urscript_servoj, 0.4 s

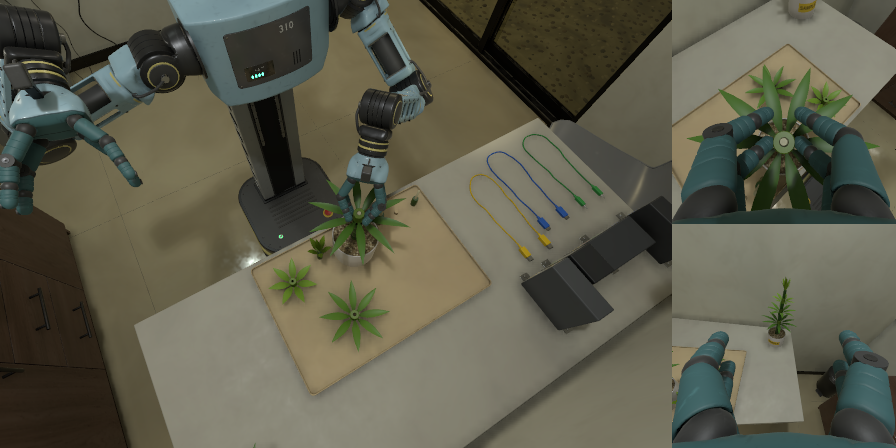R joints 3 74 58 136 -107 91 -67, 406 -396 505, 93 -12 -34, -6 -98 19, 112, tips 19 -66 131, 19 66 131, -19 66 131, -19 -66 131. L joints 45 18 -40 114 -139 89 -75, 515 -6 227, 49 -46 -75, -68 -73 0, 21, tips 19 18 131, 19 -18 131, -19 -19 131, -19 19 131. Torso joints 696. Base. Camera 777 -221 908, -36 22 -91, 50 87 1
servoj([0.0565, 1.2852, 1.0051, 2.3801, -1.8755, 1.5970, -1.1736]) # right
rq_move(0) # right
set_thumb([0.019, -0.066, 0.131]) # right
set_index([0.019, 0.066, 0.131]) # right
set_middle([-0.019, 0.066, 0.131]) # right
set_ring([-0.019, -0.066, 0.131]) # right
servoj([0.7860, 0.3153, -0.7017, 1.9869, -2.4258, 1.5592, -1.3029]) # left
rq_move(208) # left
set_thumb([0.019, 0.018, 0.131]) # left
set_index([0.019, -0.018, 0.131]) # left
set_middle([-0.019, -0.019, 0.131]) # left
set_ring([-0.019, 0.019, 0.131]) # left
set_torso([0.696])
set_base([0.000, 0.000, 0.0000])

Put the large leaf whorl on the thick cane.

servoj([0.0570, 1.2860, 1.0055, 2.3795, -1.8747, 1.5974, -1.1735]) # right
servoj([0.7551, 0.3160, -0.7014, 1.9884, -2.4462, 1.5422, -1.3160]) # left
rq_move(207) # left
set_thumb([0.019, 0.018, 0.132]) # left
set_index([0.019, -0.019, 0.131]) # left
set_middle([-0.019, -0.014, 0.130]) # left
set_ring([-0.019, 0.014, 0.130]) # left
set_base([0.000, 0.000, 0.0002])
